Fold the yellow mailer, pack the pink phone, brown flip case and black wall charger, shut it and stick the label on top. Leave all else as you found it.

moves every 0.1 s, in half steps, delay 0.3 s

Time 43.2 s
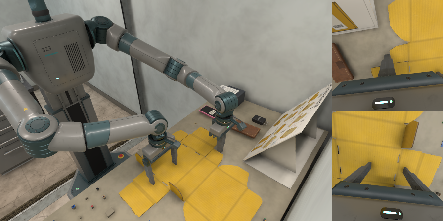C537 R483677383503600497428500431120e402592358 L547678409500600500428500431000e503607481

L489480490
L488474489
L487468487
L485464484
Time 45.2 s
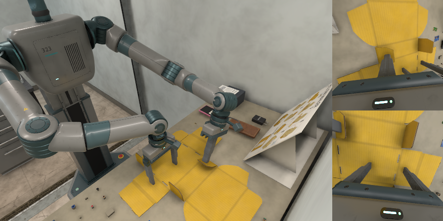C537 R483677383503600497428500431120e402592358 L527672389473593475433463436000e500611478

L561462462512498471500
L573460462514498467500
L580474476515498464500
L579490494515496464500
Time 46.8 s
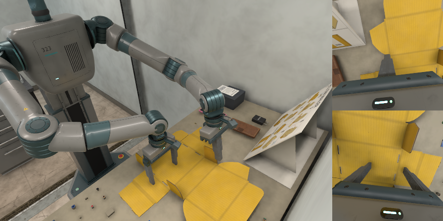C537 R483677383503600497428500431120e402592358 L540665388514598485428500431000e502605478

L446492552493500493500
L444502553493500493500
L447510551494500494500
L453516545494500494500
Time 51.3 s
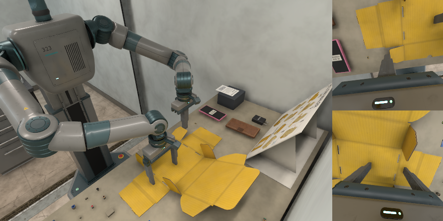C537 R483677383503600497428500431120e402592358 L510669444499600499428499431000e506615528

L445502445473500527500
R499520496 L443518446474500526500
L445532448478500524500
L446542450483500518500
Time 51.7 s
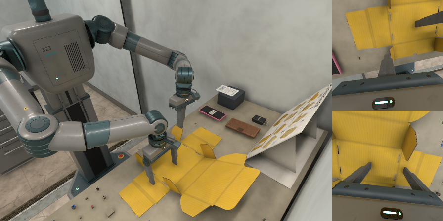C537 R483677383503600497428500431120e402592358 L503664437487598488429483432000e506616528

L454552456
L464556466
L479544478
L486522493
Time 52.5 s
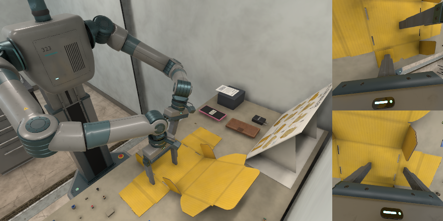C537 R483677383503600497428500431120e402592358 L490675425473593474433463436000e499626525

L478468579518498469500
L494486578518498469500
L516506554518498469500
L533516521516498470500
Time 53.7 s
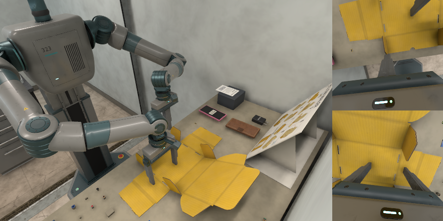C537 R483677383503600497428500431120e402592358 L491667440506599492427499431000e505618526

L547476443490500507500
L548486442490500507500
L549498444490498507500
L548508445492498505500
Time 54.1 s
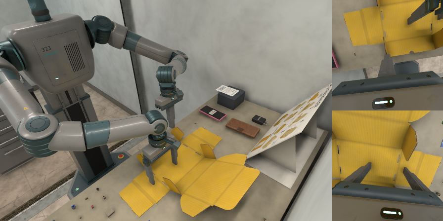C537 R483677383503600497428500431120e402592358 L495661436502599489427494431000e507614523

L542518451493500507500
L536522457494500506500
L531524463
L527522468
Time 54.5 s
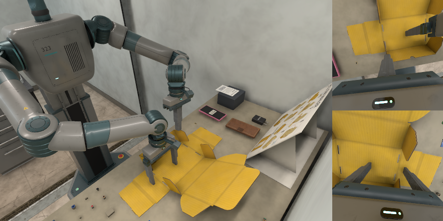C537 R483677383503600497428500431120e402592358 L503658427499599485428488431000e508612519

L518518476
hold
hold
hold
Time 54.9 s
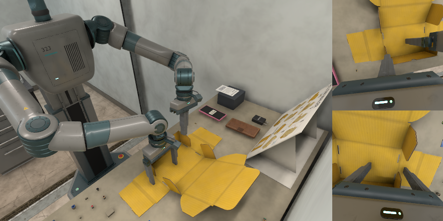C537 R483677383503600497428500431120e402592358 L508660421496598482428485432000e508613515

hold
R497474499
R494428502
R493380504
R491358508499506498496
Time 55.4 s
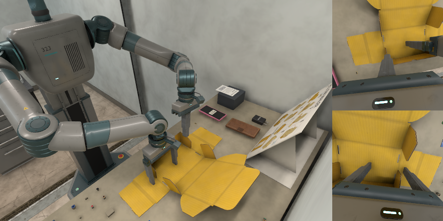C537 R483677383503600497428500431120e402592358 L509661419496598482428485432000e508613514

R489390512500534500500
R489436512503566501495
R490472514504592502500
R489488512506604501496
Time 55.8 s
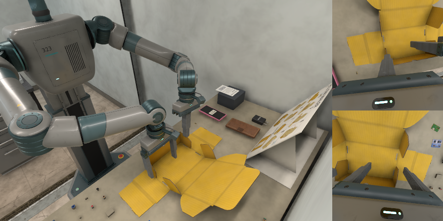C537 R483664383504600496428500431116e401584354 L510661419495598482429485432000e508612514

R490494514506608501500
R489496512506610501496
R490500511506610501500
R492504510504610502495
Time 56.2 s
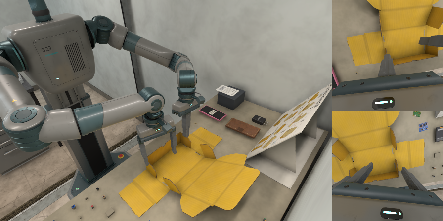C537 R481655385502600496406501466107e402581354 L510661419496598482429485432000e508612514

R493510507504610502500
R495512503503610501496
R496512501503610501500
R497512499504606499495
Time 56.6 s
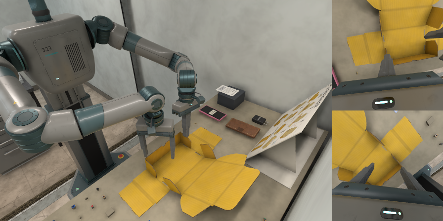C537 R480655387500600498403500525098e402583355 L510661419496598482429485432000e508612514

R497514499504588499500
R497514499503564501500
R498516501
R498520501500516500500
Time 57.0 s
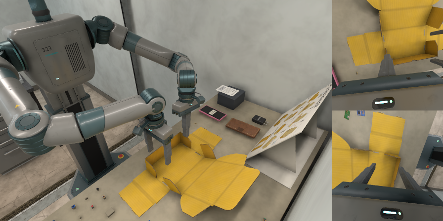C537 R480657387499600501434499575089e401587355 L510661419496598482429485432000e508612514

R499522498
R501520494500502500500 L499504498
R501518494 L508480490499500496500
L524454477500500493500
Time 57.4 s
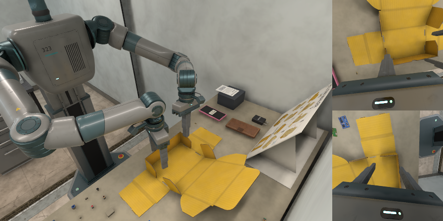C537 R480660387499600502457497590089e401589355 L510661419496598482429485432000e508612514

L549448451501500490500
R501516494 L572458427501500490500
L587476410502500489500
L594486403502500489500
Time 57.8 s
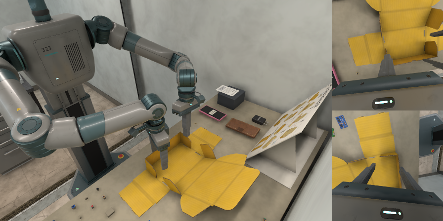C537 R480661387498600504457495590090e401590356 L511659418497598482428486432000e508611513

L594490403501498487500
L590496408501498487500
L577520421500500486500
L561546439502500484500
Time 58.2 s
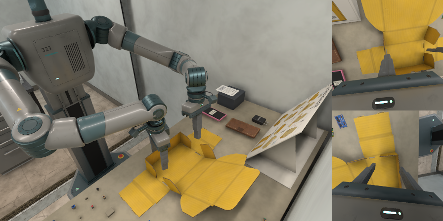C537 R480661387497600505457494590090e401590356 L523653406502599483428490432000e509606499

L542568458502500484500
L526570474500500486500
L510548489e491514489
L496520501
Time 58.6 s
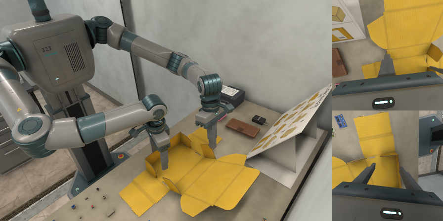C537 R480661387497600505457494590090e401590356 L536655393508598484427495431000e507602484

L483494514496498493500
L471480526492500491500
L461476535489500490500
L454480547489500490500
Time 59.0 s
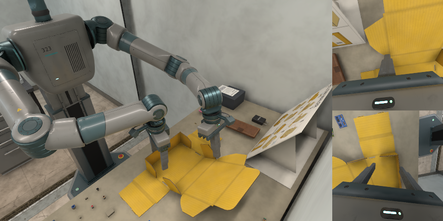C537 R480661387497600505457494590090e401590356 L539664390513598485427499431000e504604481

L449486550489500490500
L446496552490500492500
L449504550492500491500
L455510544493500493500
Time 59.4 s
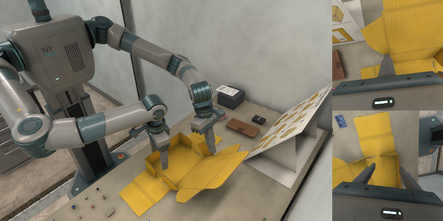C537 R480661387497600505457494590090e401590356 L534660394519596480427500431000e507606491

L462514534
R501514494491502494504 L471516526
R503508493479500490500 L479514516
R503502493467500483509 L488510508
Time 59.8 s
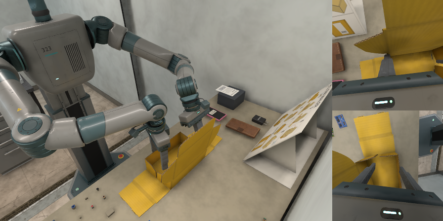C537 R480661387497600505457494590090e401590356 L527659402525593474427500431000e508610502

R501502490469508485500
R497506488477520491508e498508501
R494512483490530495500
R492516481497532499500
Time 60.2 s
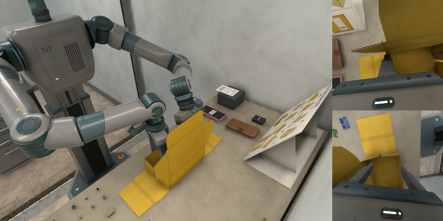C537 R480660387500600499457501590104e401589355 L523660405526593473427501431000e507612506

R495522484506526501500
R495526489511516502500
R498526494514506503500
R501526494511500502500
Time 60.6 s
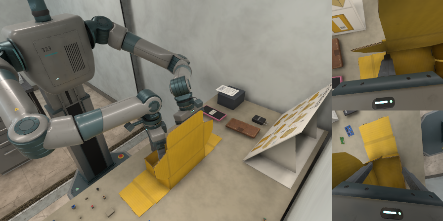C537 R479659385503600493468507594112e400589355 L523660405526593473427500431000e507612506

R501522494506500501500
R501520494500500500500
hold
hold
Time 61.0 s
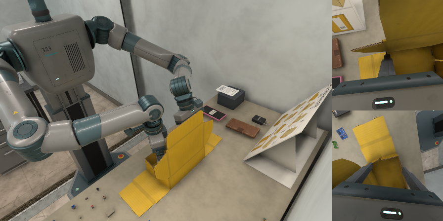C537 R479660384500600502473498596112e399592354 L523660405526593473427500431000e507612506

hold
hold
L503494491
L508480487502500503500
L515466516507500507500
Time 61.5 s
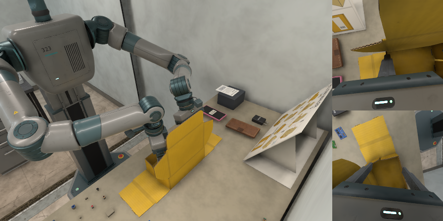C537 R479661384499600504472495596112e399592354 L523660405526593473427500431000e507612506

L523460557512500511500
L531476602516500513500e523464564
L539500625518500517500
L555526629518500517500
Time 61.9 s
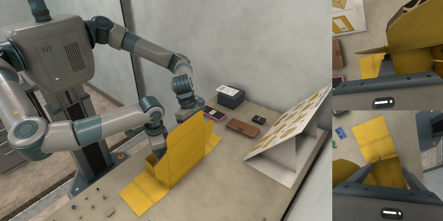C537 R479661384499600504472496596112e399592354 L524657405524594475427500431000e508611505

L569546620519500519500
L577560607519500519500
L577566596519500519500
L564574576519500519500
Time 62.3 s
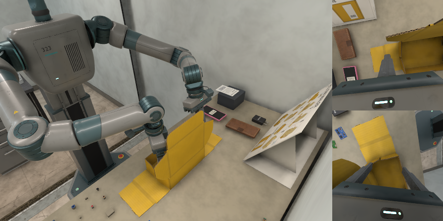C537 R479661384499600504472496596112e399591354 L531657424516597483427500431000e511606516

L550578558518500517500
L529574534516500513500
L515564516511500510500
L501542502508500505500
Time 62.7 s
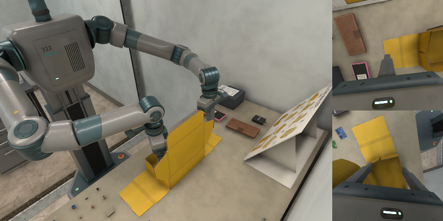C537 R479661384499600504472496596112e399591354 L543668439506600493427500431000e511605523

L494524494
L489508490
L489502490
L488500489
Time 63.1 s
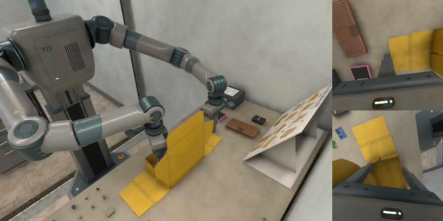C537 R479661384499600504472496596112e399591354 L545678441500600499427499431000e510608519

L489498490
L488494489496500505500
L488490489491500508500
L488486489483500518500
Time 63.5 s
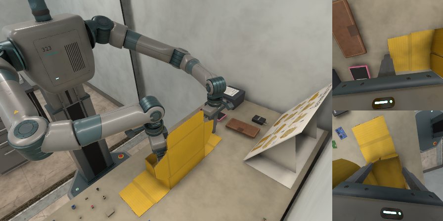C537 R479661384499600504472496596112e399591354 L545678441501600501427501431000e510608518

L488482489475500528500
L487482487468500535500
L487480487463500538500
L486482485463502538500
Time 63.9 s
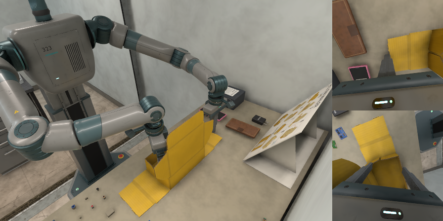C537 R479661384498600504472496596112e399591354 L545677441498600498428497431000e510608519

L483480485463502538500
L481482481463502538500e495510503
L476484478463500538500
L470488472464500536500
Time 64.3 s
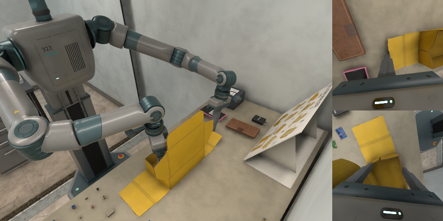C537 R479661384499600504472496596112e399591354 L544674440477595479432469434000e510609523

L464494466465500535500
L458498461470502531500
L456500457476502525500
L468478469485500517500
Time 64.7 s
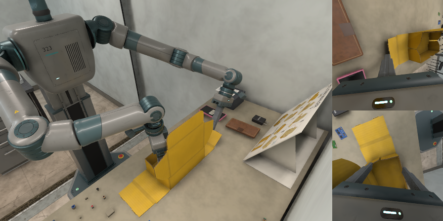C537 R479661384499600504472496596112e399592354 L543671439460583461440444442000e509610524

L471462474
L469450470
L463446465
R499520496499502498497 L454450456
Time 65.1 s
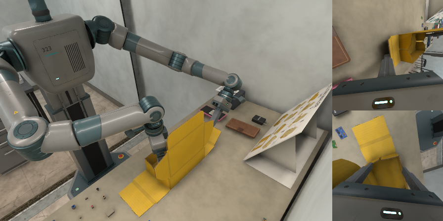C537 R479661384499600504472496596112e399592354 L536670433450572452448430450000e507614521

L448456450
L443468446
L441478446
L441492446
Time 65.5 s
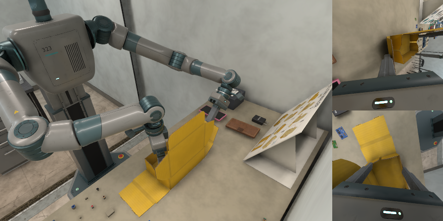C537 R479660384499600504473496596110e399591354 L531662428449571451449430451000e507614523

L446502450
L460506464
hold
hold
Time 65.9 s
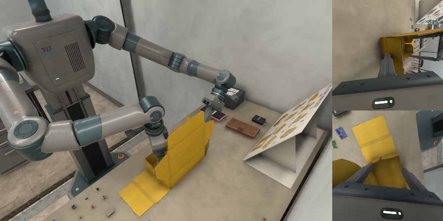C537 R479661384499600504473496596110e399592354 L522659420449571451449430451000e506615521

hold
hold
L493502493500502500510
L491504489500502500518
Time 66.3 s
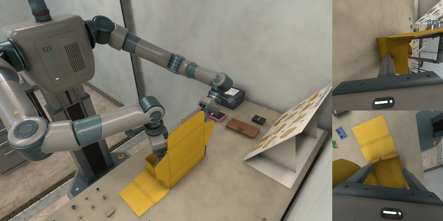C537 R479661384499600504473496596110e399592354 L519659416449571451449429451000e505617519

L488502486
L487500487502500499518
L482496480507500493500e503490491
L474492474512500485513
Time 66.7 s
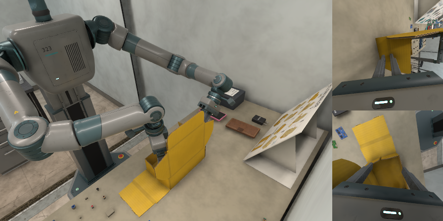C537 R479661384499600504473496596110e399592354 L518660416449571452449429451018e505617519

L470492472521500477500
L470494472528500470505
L475500476532500465500
L482506483535500463500
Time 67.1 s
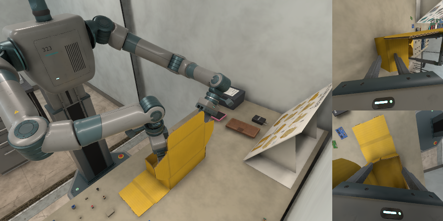C537 R479661384499600504473496596109e399591354 L516660414452575454446434448047e506616518

L488510489535500463500
L493514493535500463497
L498516497537500462500
L498522497535500463495
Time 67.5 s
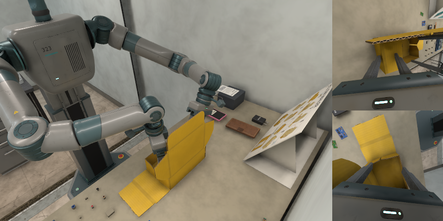C537 R479661384499600504473496596109e399591354 L512660410467589468436454439052e508612512

L499532498535500463500
L498542497532502465494
L499554498524502475500
L499562498513502487495
